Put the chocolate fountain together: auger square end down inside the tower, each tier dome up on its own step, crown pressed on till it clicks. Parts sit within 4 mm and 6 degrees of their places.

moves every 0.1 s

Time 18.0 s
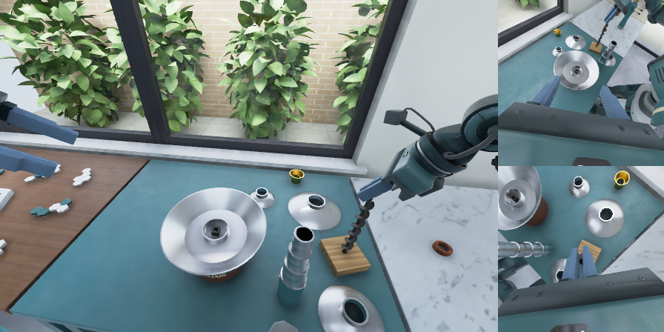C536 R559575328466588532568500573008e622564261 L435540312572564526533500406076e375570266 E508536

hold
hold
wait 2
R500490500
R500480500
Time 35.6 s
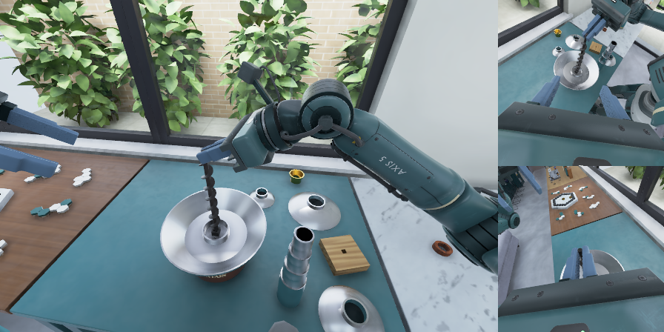C536 R479551328417550526530500595007e586563294 L435540312572564526533500406076e375570266 E508536

R500502501500493500500
R500502500500492500500
R500501501500492500500
R500501500501492500500
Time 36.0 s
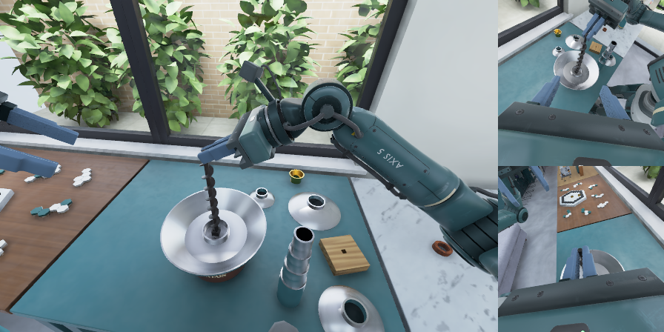C536 R479551328415550516518500598007e585563294 L435540312572564526533500406076e375570266 E508536

R500502500501493500500
R500501501501493500500
R499501501500493500500
R499501501500493500500
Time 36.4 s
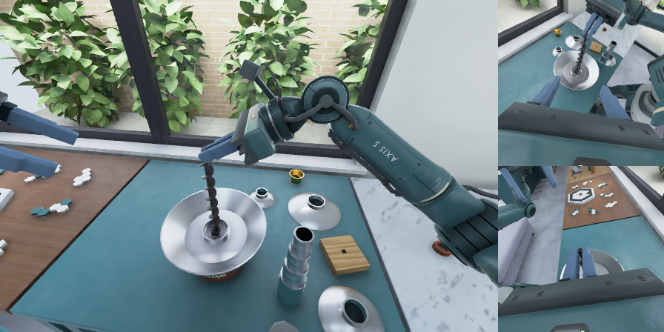C536 R479551328413550507508500600007e583564295 L435540312572564526533500406076e375570266 E508536

hold
hold
R500501500501500500500
R500501500501502500500
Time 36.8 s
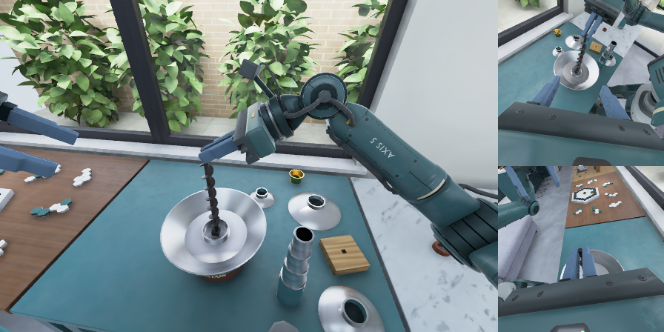C536 R479551328413550503504500600007e583564295 L435540312572564526533500406076e375570266 E508536

R500501501500505500500
R499501501500506500500
R499502500500507500500
R499501500500507500500
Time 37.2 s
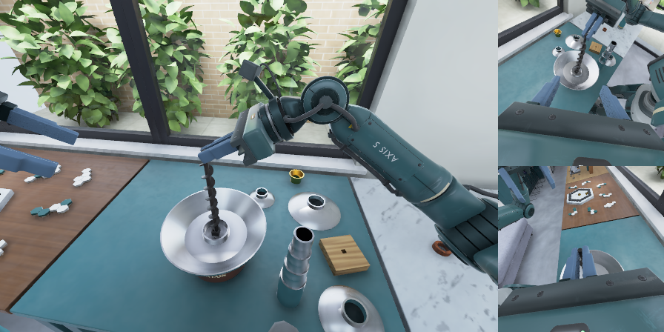C536 R479551329414550510512500599007e584564295 L435540312572564526533500406076e375570266 E508536

R500501500500507500500
R500501500500507500500
R500501500500507500500
R499501499500507500500
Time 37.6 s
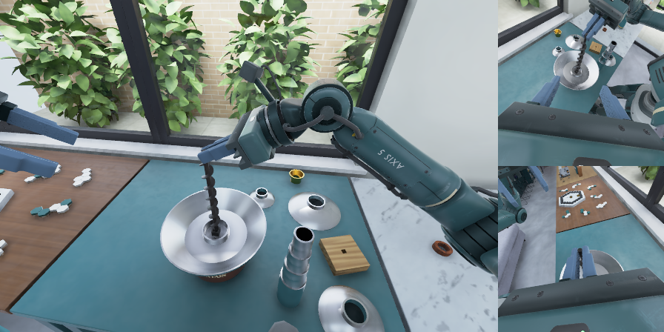C536 R479551329415549520522499598007e586563294 L435540312572564526533500406076e375570266 E508536

R500501500499507500500
R500502500499507500500
R500501500499507500500
R499501499499507500500
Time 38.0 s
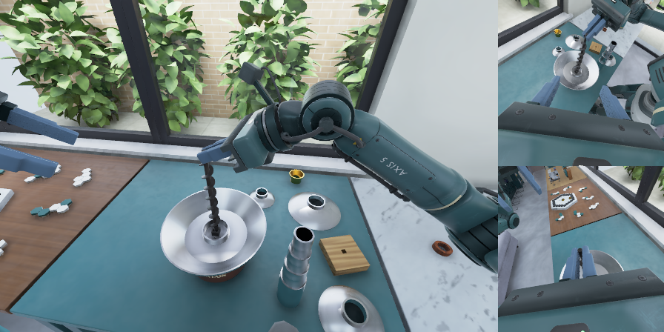C536 R479551329418549528532499595007e587562294 L435540312572564526533500406076e375570266 E508536

R499501499499507499500
R499502499499506499500
R500502500499506500500
R500501500499507500500
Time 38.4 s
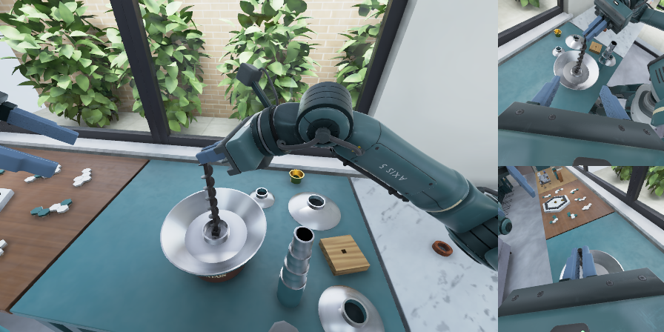C536 R479551329421549536541499591007e586562294 L435540312572564526533500406076e375570266 E508536

R500501500499507500500
R500501499499507500500
R500501500499507500500
R499501500499507500500
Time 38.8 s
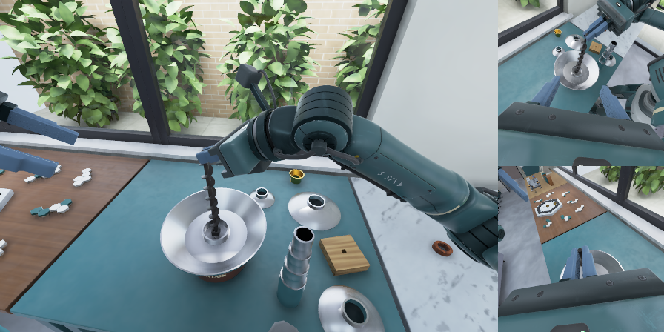C536 R479551329425549544551499586007e585561295 L435540312572564526533500406076e375570266 E508536

R499502500499506499500
R499502499499505500500
hold
hold
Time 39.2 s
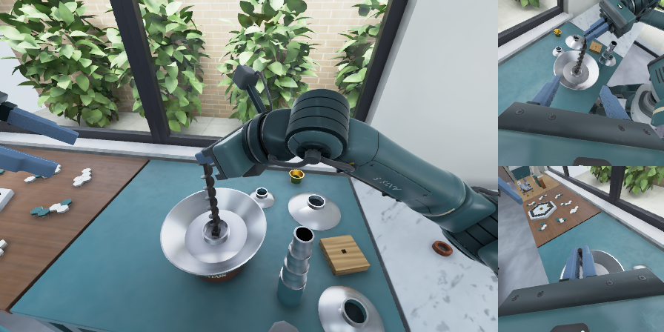C536 R479551329428549550557499582007e584561295 L435540312572564526533500406076e375570266 E508536

R500502500
hold
R500501500499497500500
R500501500499494499500
R500501500499493500500
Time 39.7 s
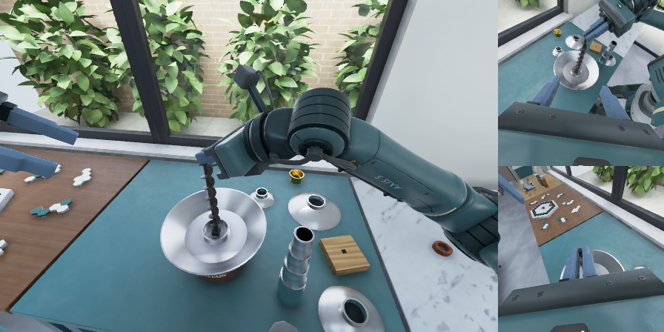C536 R479551329427549547553499585007e585561295 L435540312572564526533500406076e375570266 E508536

R500501500499493500500
R500501500499492500500
R500501500500492500500
R500501500500492500500
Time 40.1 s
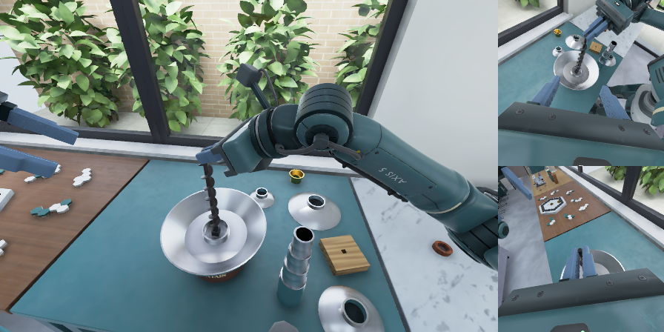C536 R479551328422549539545500589007e586561294 L435540312572564526533500406076e375570266 E508536

R500501501500492500500
R500501501500492500500
R500500501500493500500
R500500501500495500500
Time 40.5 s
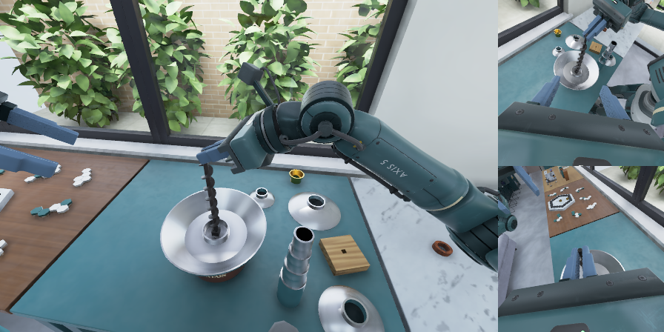C536 R479551328418549529533500594007e587562294 L435540312572564526533500406076e375570266 E508536

hold
hold
hold
R500502500
R500504500
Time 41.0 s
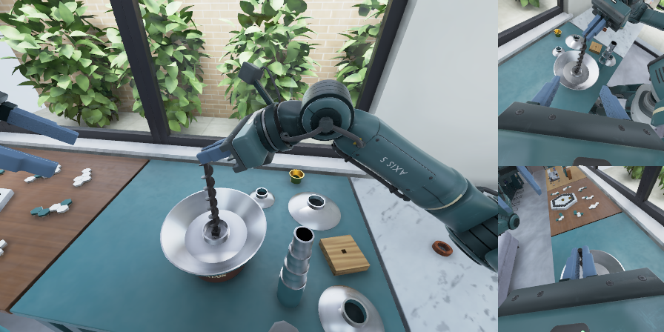C536 R479551328417549527531500595007e587562294 L435540312572564526533500406076e375570266 E508536

R500507500
R500500500
R499500501
hold
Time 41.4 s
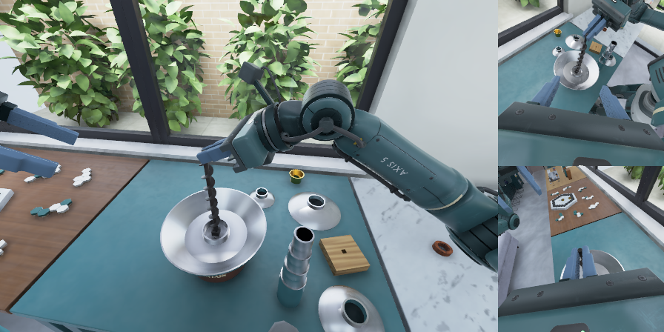C536 R479551328418550527531500595007e587562294 L435540312572564526533500406076e375570266 E508536

hold
hold
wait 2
R500501500500498500500
R500501500500495500500
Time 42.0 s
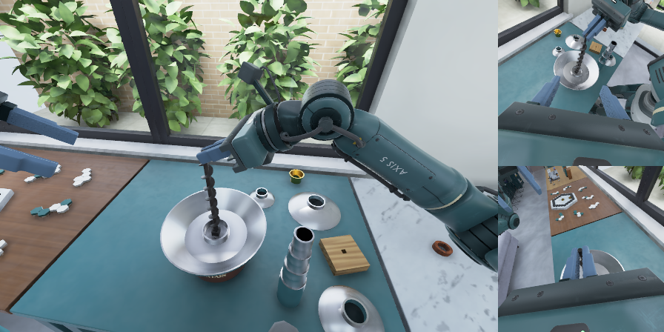C536 R479551328417550527531500595007e587562294 L435540312572564526533500406076e375570266 E508536

R500501501500493500500
R500501501500493500500
R500501500500494500500
R500501500501493500500
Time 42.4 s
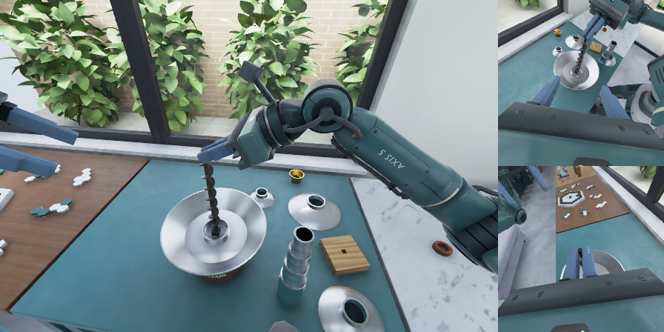C536 R479551328415550518521500598007e586562294 L435540312572564526533500406076e375570266 E508536

R500501500501493500500
R500501501500493500500
R500501501500493500500
R500501501500493500500
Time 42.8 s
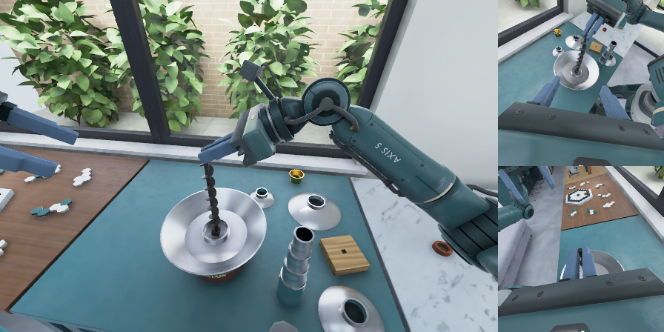C536 R479551328414549509510500599007e584563295 L435540312572564526533500406076e375570266 E508536

R500501500501494500500
R500501500501494500500
R500501501501493500500
R499501501500493499500
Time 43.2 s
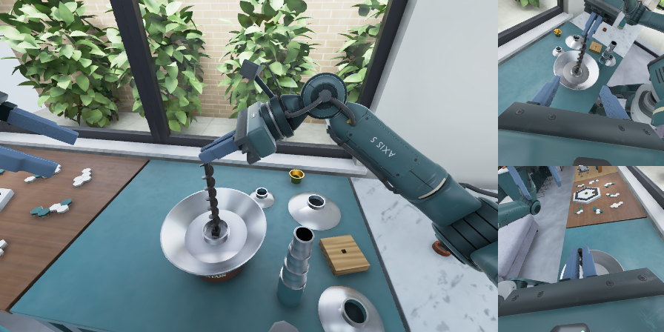C536 R479551328413549502502500600007e583563295 L435540312572564526533500406076e375570266 E508536

R499501501500493499500
R500501500501493500500
R500501500501493500500
R500501501501494500500
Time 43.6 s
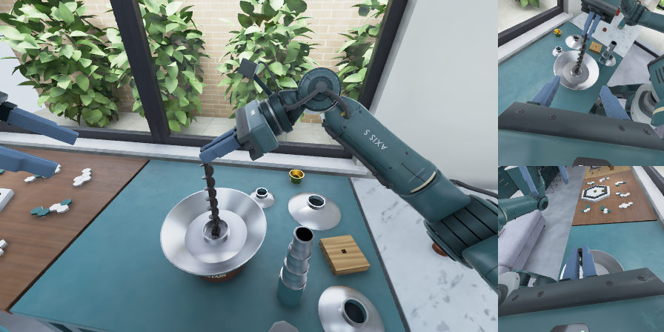C536 R479551328414550491490500600007e580563296 L435540312572564526533500406076e375570266 E508536

R500501501501494500500
R500501501501493500500
R500501501500493500500
R499501501500493500500
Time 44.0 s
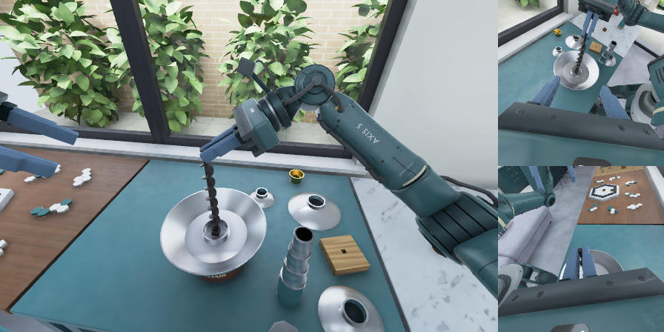C536 R479551328415549483480500598007e577563297 L435540312572564526533500406076e375570266 E508536

hold
R499501500501498500500
hold
hold
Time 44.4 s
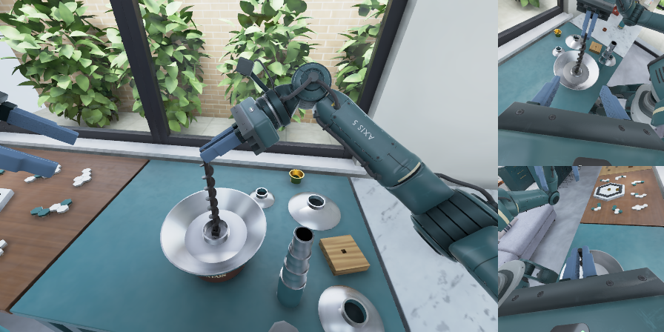C536 R479551328416550479476500597007e575562298 L435540312572564526533500406076e375570266 E508536

hold
R500501501500502500500
R500501500500505500500
R500501500500507500500
R499501500500507500500
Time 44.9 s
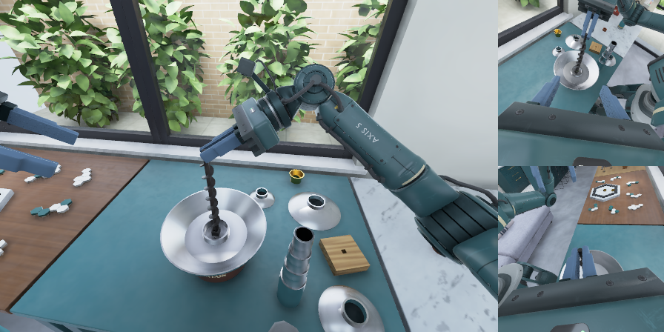C536 R479551328415549484482500598007e577563297 L435540312572564526533500406076e375570266 E508536

R500501500500506500500
R500501500500506500500
R500501500500507500500
R499501500500507499500
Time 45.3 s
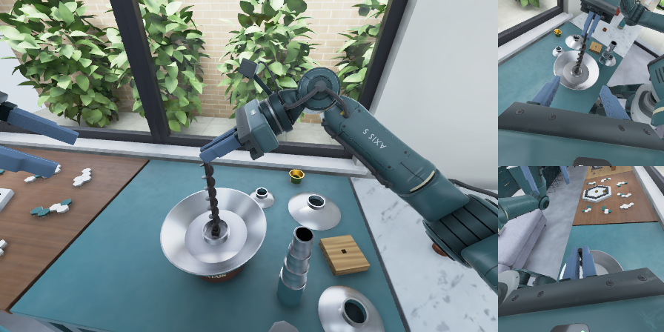C536 R479551328413549493491499600007e580563296 L435540312572564526533500406076e375570266 E508536

R499501500500507499500
R500501500500506500500
R500501500500506500500
R500501500499507500500
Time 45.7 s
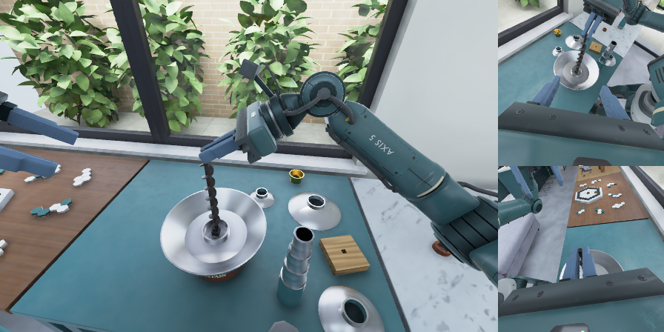C536 R479551328413549500499499600007e583563295 L435540312572564526533500406076e375570266 E508536

R500501500499507499500
R500501500500506499500
R500502500499506500500
R500501500499507500500
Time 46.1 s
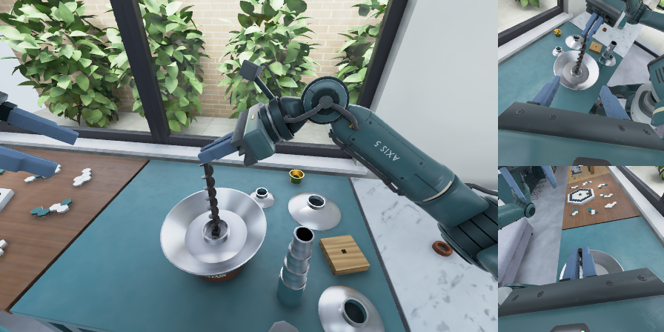C536 R479551328413549509510499599007e585563294 L435540312572564526533500406076e375570266 E508536

R500501500499507499500
R499501500499506499500
R500501500500506499500
R500501500500507500500
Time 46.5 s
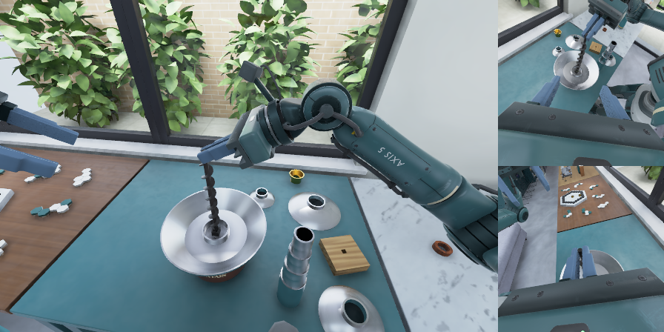C536 R479551328415549517519499598007e586562294 L435540312572564526533500406076e375570266 E508536

R500501500499507500500
R500501500499506499500
R500501500499506499500
R500501500499506499500
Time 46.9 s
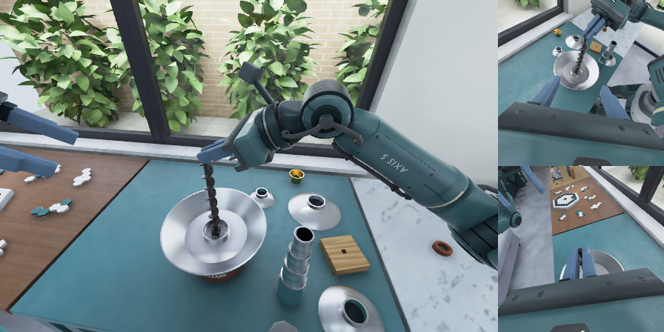C536 R479551329417549526529499596007e587561294 L435540312572564526533500406076e375570266 E508536

R500501499499507499500
R500501499499507499500
R500501499500506499500
R500502500499506499500
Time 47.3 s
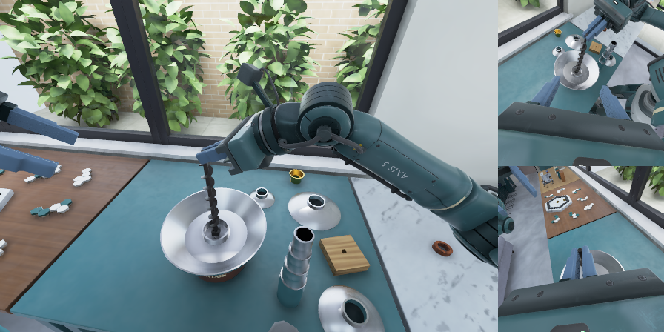C536 R479551328420549534539499592007e587560294 L435540312572564526533500406076e375570266 E508536

R500501500499506499500
R500501500499507499500
R500502500499507499500
R501501500499506499500
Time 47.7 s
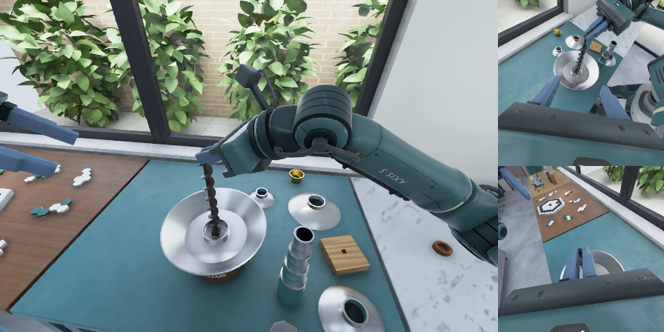C536 R479551329424549542548499588007e586560295 L435540312572564526533500406076e375570266 E508536

R501501500499506499500
R500501499499507499500
R500501499499507499500
R500501500499506499500
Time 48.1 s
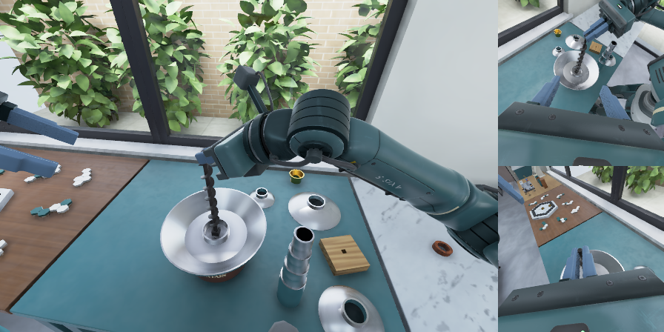C536 R479551329427549548555499583007e585560295 L435540312572564526533500406076e375570266 E508536

R500501500499506499500
R500502500499506499500
R500501500499507499500
R500501500499507499500
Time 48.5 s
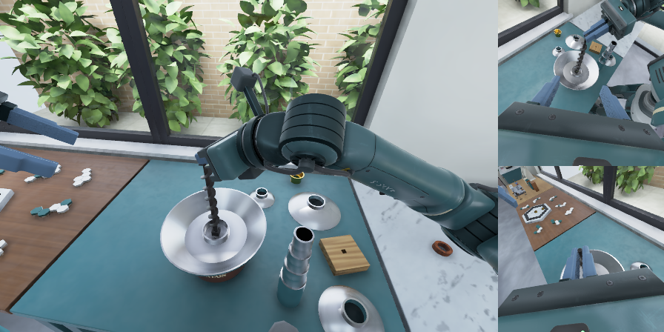C536 R479551329433549556564499577007e583559296 L435540312572564526533500406076e375570266 E508536

R500501499499506499500
R500501499499506500500
R500501500499506500500
R500501500499507499500
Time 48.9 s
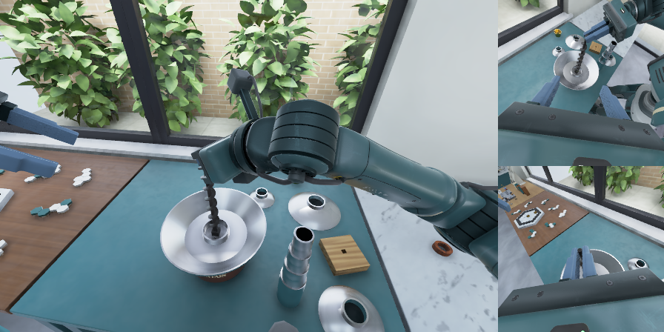C536 R479551329438549562571499571007e580558297 L435540312572564526533500406076e375570266 E508536

R500500500499507500500
R500500500499506500500
R500500500499504500500
hold
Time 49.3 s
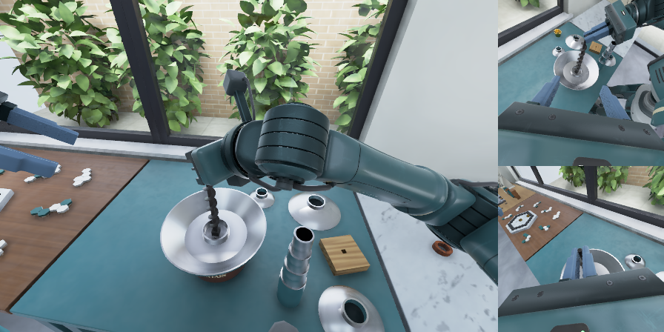C536 R479551329444549567576500564007e577557298 L435540312572564526533500406076e375570266 E508536

R500500499
hold
hold
R500502499
R500504499
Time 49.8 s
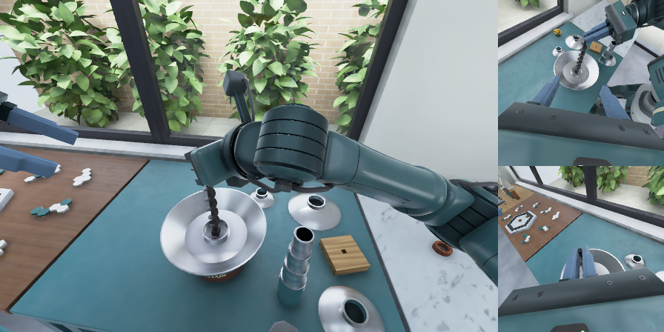C536 R479552329444549567577500564007e577558298 L435540312572564526533500406076e375570266 E508536

R500506500
R500506500
R501505500
R500505499
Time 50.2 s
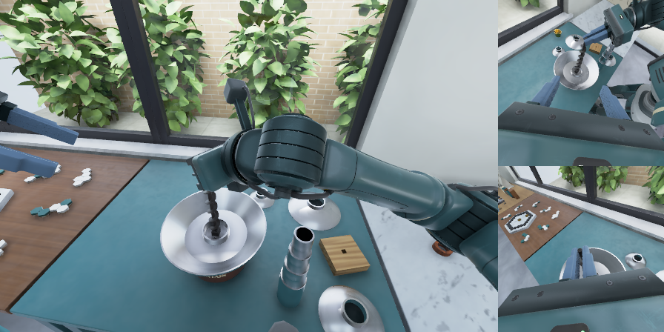C536 R479554329444549567577500564007e578559298 L435540312572564526533500406076e375570266 E508536

R500506499
R500506499
R500500500500500500500
R500500501499500499500
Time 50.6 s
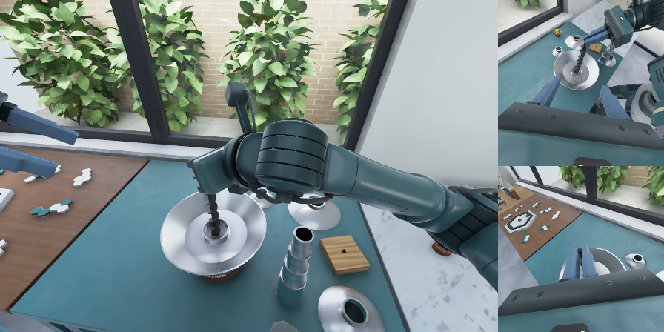C536 R479554328444549567577499564007e578560298 L435540312572564526533500406076e375570266 E508536

hold
hold
hold
R500500500
R500500500499500500525
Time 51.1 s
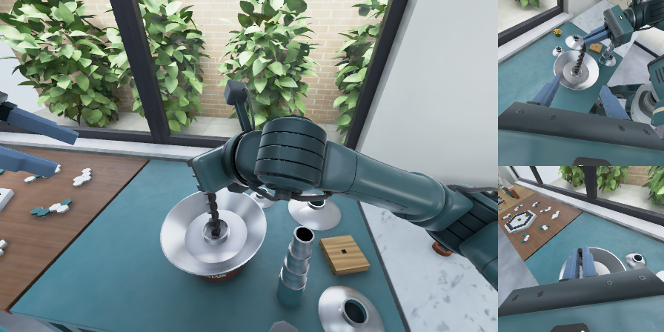C536 R479554329444549567577500564007e578560298 L435540312572564526533500406076e375570266 E508536

hold
hold
hold
hold
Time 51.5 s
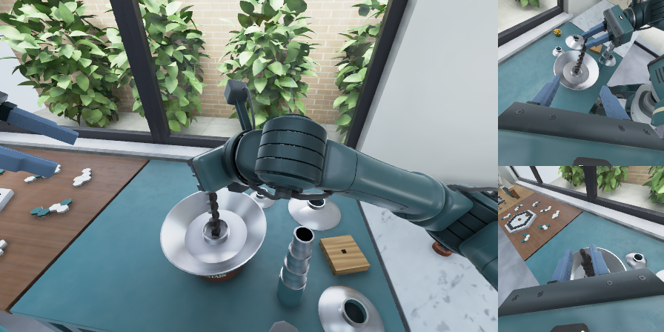C536 R479554329444550566577500564032e578559298 L435540312572564526533500406076e375570266 E508536

hold
hold
hold
R501500499
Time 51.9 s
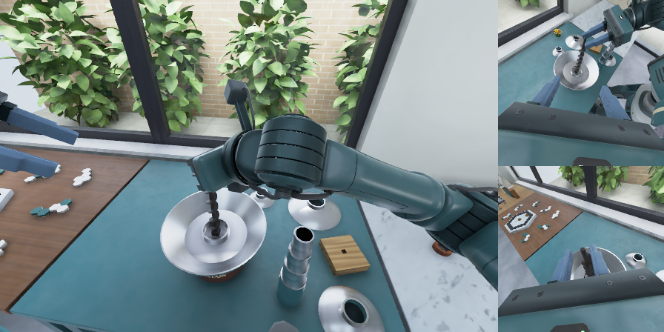C536 R479554329444550566577500564032e578559298 L435540312572564526533500406076e375570266 E508536

R505496493
R512490487
R519486480
R523486477500500499534
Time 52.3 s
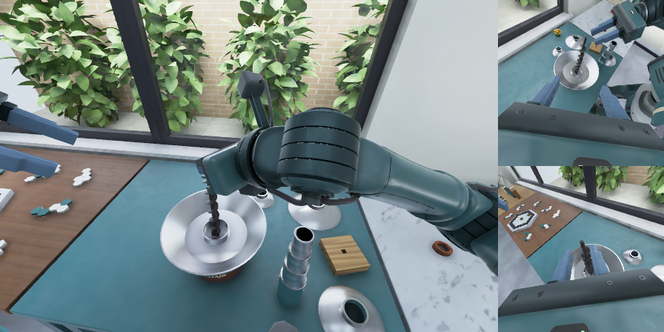C536 R484551324444550566577500564032e581558297 L435540312572564526533500406076e375570266 E508536

R522489480
R518495486499499498500
R519501489497495496500
R523504488495491493500
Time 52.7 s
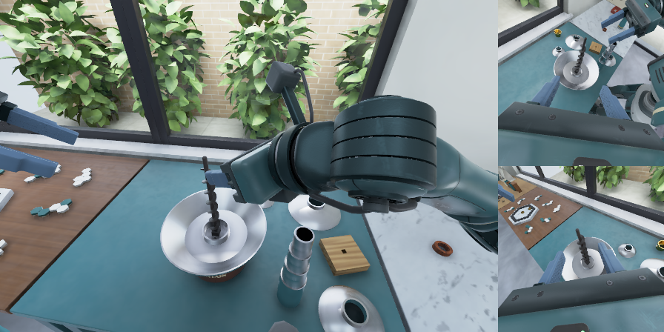C536 R493548316443554563573498568066e588556295 L435540312572564526533500406076e375570266 E508536

R530508485493488491500
R535511484493487490500
R537513484493486490500
R534513485493486490500
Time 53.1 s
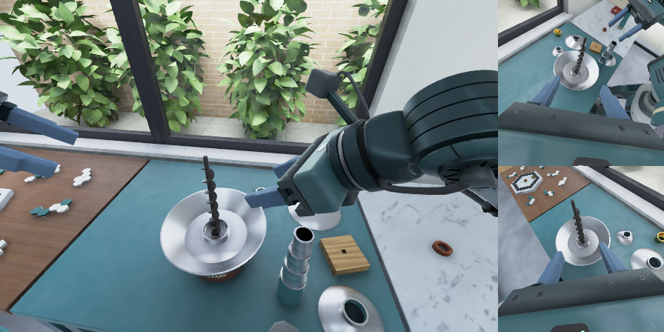C536 R506552310442566548561496579066e602556286 L435540312572564526533500406076e375570266 E508536

R528513487493488491500
R522513490494489492500
R521515491495491493500
R523518491495492493500
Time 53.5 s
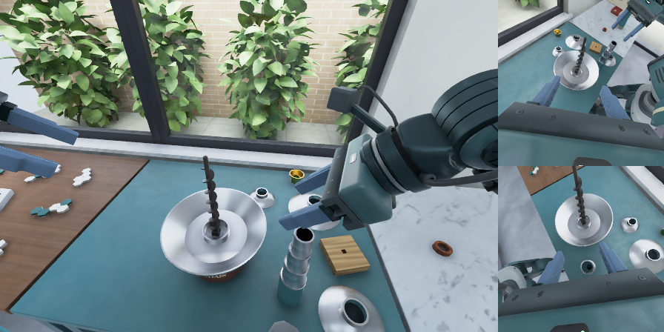C536 R518559305444577531545497589066e610558279 L435540312572564526533500406076e375570266 E508536

R525523489495491493500
R525527489495490492500
R519525491496492493500
R512518495497494495500
